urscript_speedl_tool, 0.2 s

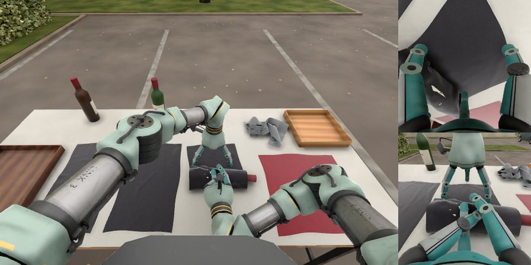R 53 565 370, -6 22 97, 87 49 -6, 29, tips 0 34 130, 13 13 155, -14 7 155. L 53 616 479, 0 100 0, 2 0 100, 142, tips 0 82 147, 71 -41 147, -71 -41 147. Base. Head 0 45. Camera 1471, 0 71 71, 100 0 0

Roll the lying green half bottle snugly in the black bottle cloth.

speedl(in_tool([0.000, 0.000, 0.000, 0.00, 0.00, 0.00]), a=5) # right
rq_move(181) # right
set_thumb([0.000, 0.000, 0.000]) # right
set_index([0.000, 0.000, 0.000]) # right
set_middle([-0.002, 0.006, 0.002]) # right
speedl(in_tool([0.000, -0.007, 0.047, 0.00, 0.00, 0.00]), a=5) # left
rq_move(0) # left
set_thumb([0.000, 0.000, 0.000]) # left
set_index([0.000, 0.000, 0.000]) # left
set_middle([0.000, 0.000, 0.000]) # left
set_base([0.000, 0.000, 0.00])
set_head([0.00, 0.00])
